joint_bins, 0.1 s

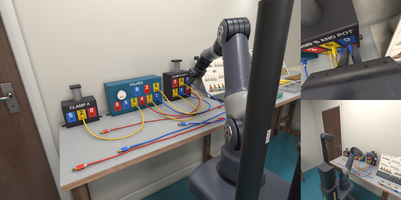R joints 30 31 74 28 43 -45, 616 -234 120, 64 0 -77, 0 -100 0, 15. Torso joints 343. Base. Camera -254 509 398, 85 -42 -33, -47 -88 -7

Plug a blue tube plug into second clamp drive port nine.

127 131 124 127 128 130 0 128 128 128 128
